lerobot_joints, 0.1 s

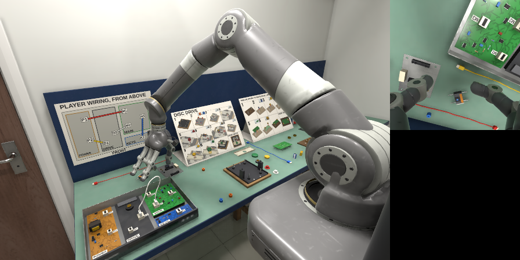R joints 0 48 24 87 -35 54 -99, 664 194 918, 3 7 -100, -42 91 5, 64, tips 0 -51 176, 30 123 158, 0 36 164, -30 124 158. Torso joints 802. Base. Camera -79 402 1380, 82 -44 -37, -49 -87 -5
{"j1.pos": 0.0, "j2.pos": 48.0, "j3.pos": 24.1, "j4.pos": 87.1, "j5.pos": -34.6, "j6.pos": 54.0, "j7.pos": -98.9, "grip.pos": 42, "thumb_x.pos": 0.0, "thumb_y.pos": -51.2, "thumb_z.pos": 175.5, "index_x.pos": 30.3, "index_y.pos": 123.2, "index_z.pos": 158.4, "middle_x.pos": 0.0, "middle_y.pos": 35.8, "middle_z.pos": 163.6, "ring_x.pos": -30.3, "ring_y.pos": 124.0, "ring_z.pos": 157.7, "t1.pos": 801.8, "forward.pos": 0.0, "left.pos": 0.0, "turn_left.pos": 0.0}

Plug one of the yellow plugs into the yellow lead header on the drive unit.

{"j1.pos": -2.8, "j2.pos": 50.5, "j3.pos": 21.0, "j4.pos": 82.8, "j5.pos": -31.5, "j6.pos": 57.5, "j7.pos": -87.8, "grip.pos": 32, "thumb_x.pos": 0.0, "thumb_y.pos": -39.2, "thumb_z.pos": 161.6, "index_x.pos": 30.3, "index_y.pos": 124.9, "index_z.pos": 157.4, "middle_x.pos": 0.0, "middle_y.pos": 31.8, "middle_z.pos": 159.6, "ring_x.pos": -30.3, "ring_y.pos": 125.4, "ring_z.pos": 157.1, "t1.pos": 801.8, "forward.pos": 0.0, "left.pos": 0.0, "turn_left.pos": 0.0}
